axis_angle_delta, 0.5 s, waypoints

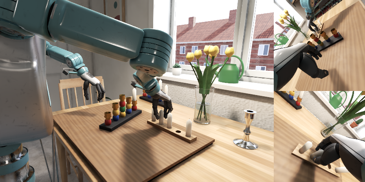R 580 -169 78, -1 0 -100, 99 -17 -1, 22, tips 15 29 124, 24 66 125, 6 66 125. L 399 159 125, 0 0 -100, -65 76 0, 53, tips 15 -13 124, 23 -80 125, 6 -80 125. Base. Camera 19 -706 374, 60 77 -23, 79 -62 0

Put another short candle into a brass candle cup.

right position: 0.0 0.0 -0.8; rotation: -0.76 -0.65 0.00 0.5; gripper: 0.0; thumb: 0.2 2.4 -0.8; index: -0.2 -1.4 -0.4; middle: 0.0 -1.2 -0.4
left position: 0.0 0.0 0.0; rotation: 0.95 0.22 0.21 0.1; gripper: 5.3; thumb: 0.0 0.0 0.0; index: 0.0 0.0 0.0; middle: 0.0 0.0 0.0
base: 0.0 0.0 0.0
